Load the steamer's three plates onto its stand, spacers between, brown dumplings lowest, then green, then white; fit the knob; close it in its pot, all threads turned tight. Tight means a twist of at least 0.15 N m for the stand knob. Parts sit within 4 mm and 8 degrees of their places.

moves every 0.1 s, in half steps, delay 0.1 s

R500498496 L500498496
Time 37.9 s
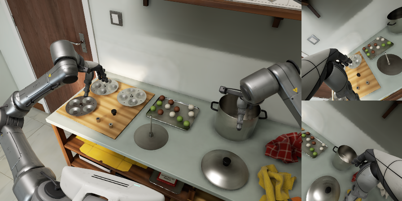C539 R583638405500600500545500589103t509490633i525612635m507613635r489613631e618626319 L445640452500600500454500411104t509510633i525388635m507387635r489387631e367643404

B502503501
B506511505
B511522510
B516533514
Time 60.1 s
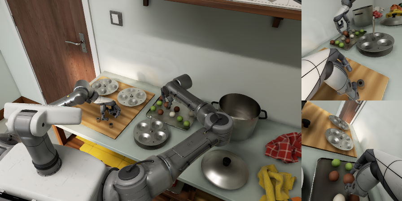C539 R523711502500600501450500587015t515527634i516571635m507547574r489544566e567653398 L444718485515594470410500456020t516474622i518424624m507453580r489457571e337697452

R455498398498494502500 L412502524
R455500396498494502500 L432502518500502500500
R456502402 L455502512
R465512419498496502500 L479500506500502502500
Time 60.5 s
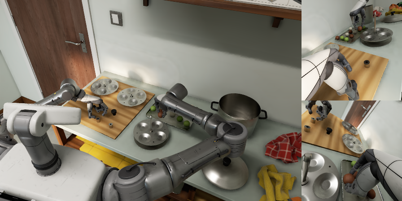C539 R514711481500600501447499585015t515528634i516571635m507547574r489544566e575652385 L429718489515594470409501457020t516475622i518424624m507453580r489457571e327695448

R473522441498496502500e512508477 L494498501
R487526469e505508492
R495524488
R498514496t500504499m500500499r500500499
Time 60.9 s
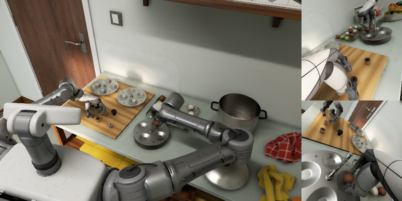C539 R511715473500600500446500584015t515528634i516571635m507547574r489544566e577653381 L428718489514594470409500458020t516475622i518424624m507453580r489457571e326694448

Rt500504499
Rt500503500i501496499
Rt499503500
Rt499503500
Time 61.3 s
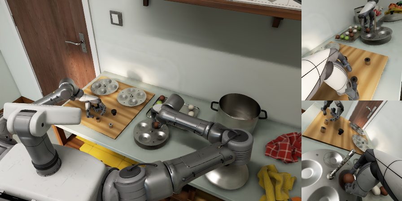C539 R511717473500600500446500584015t515528634i517570635m507547573r489544565e577654381 L428718489514594470409500458020t516475622i518424624m507453580r489457571e326694448

Rt499504499
Rt499504499 L500500498
R498498500t499504499
Rt499504499
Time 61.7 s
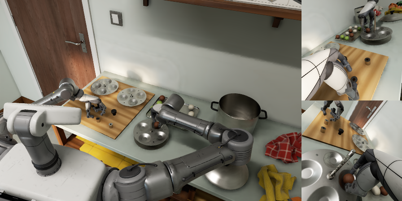C539 R511717474500600500446500584014t515528634i517570635m507547573r489544565e577654381 L428719489514594470409500458020t516475622i518424624m507453580r489457571e327694448

Rt499504499 L500498498
Rt499504499
Rt499504499
Rt500502500i500498500
R498496498t500499500i500499500
Ri500501500
Rt500499500
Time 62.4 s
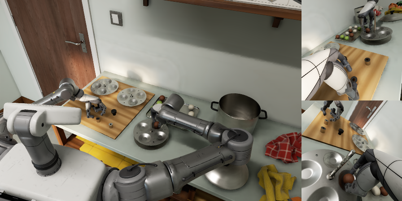C539 R510716474500600500446500584015t515527634i517570635m507547573r489544565e577654382 L428719489514594470409500458020t516475622i518424624m507453580r489457571e327694448

Rt500499500i500502500
hold
Rt499495500i500505500
Rt499492500i500509500m500500502r500499503
Rt499494500i500509500m500501503r500499505
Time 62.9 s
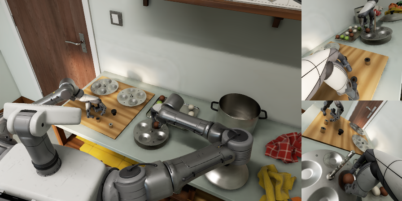C539 R510716474500600500446500584021t514524634i517575635m507547573r489544565e577654382 L428719489514594470409500458020t516475622i518424624m507453580r489457571e327694448

Ri499506500m500500506
Rt500499500r500500503
hold
Rm500500501r500500501
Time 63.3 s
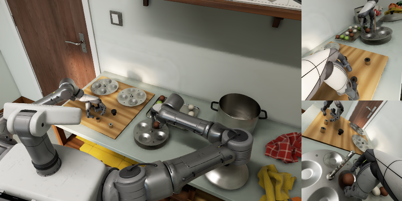C539 R510716474500600500446500584029t513519634i516582635m507547579r489543571e577654382 L428719489514594470409500458020t516475622i518424624m507453580r489457571e327694448

Rm500500501
R500490498
R500476498
R511468511500502498500
R531474537502508496500
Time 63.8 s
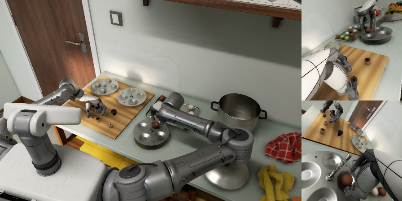C539 R511713475500600500446500584029t513519634i516582635m507547580r489543571e576652382 L428719489514594470409500458020t516475622i518424624m507453580r489457571e327694448

R551484561502514496500
R564496576503518494500
R569504582505520494500
R571510585505520492500e476514546
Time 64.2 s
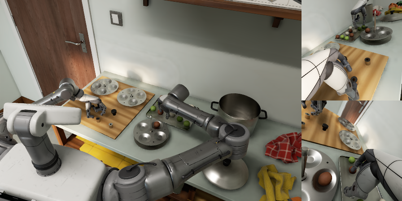C539 R524711490503600501457500590029t513519634i516582635m507547580r489543571e573653388 L428719489514594470409500458020t516475622i518424624m507453580r489457571e327694448

R569516580505520492500e473512552
R563520578505518492500
R554518565505516492500
R540512548503512494500
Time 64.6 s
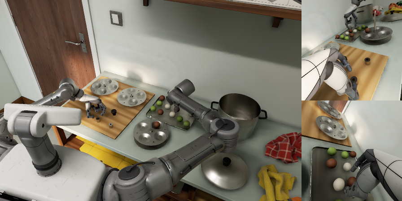C539 R537715505507600502468500595029t513519634i516582635m507547580r489543571e569654395 L428719489514594470409500458020t516475622i518424624m507453580r489457571e327695448

R524508526502508496500
hold
hold
R500498498
